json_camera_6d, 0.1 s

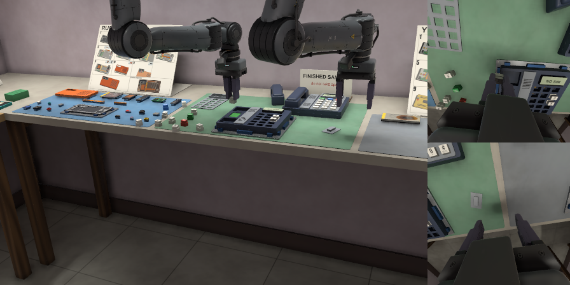R 396 -112 1264, 6 92 38, 91 11 -40, 71. L 64 -159 1517, 8 92 38, 85 14 -50, 17. Base. Camera 494, -6 -93 -38
{"right": {"position": [0.396, -0.112, 1.264], "rotation": [0.415, -0.368, 0.832, 0.908, 0.112, -0.403], "gripper": 0.071}, "left": {"position": [0.064, -0.159, 1.517], "rotation": [0.514, -0.368, 0.775, 0.854, 0.136, -0.502], "gripper": 0.017}, "base": [0.000, 0.000, 0.000]}

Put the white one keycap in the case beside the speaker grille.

{"right": {"position": [0.396, -0.112, 1.264], "rotation": [0.414, -0.368, 0.832, 0.908, 0.111, -0.403], "gripper": 0.071}, "left": {"position": [0.092, -0.145, 1.477], "rotation": [0.474, -0.397, 0.786, 0.874, 0.103, -0.475], "gripper": 0.013}, "base": [0.000, 0.000, 0.000]}
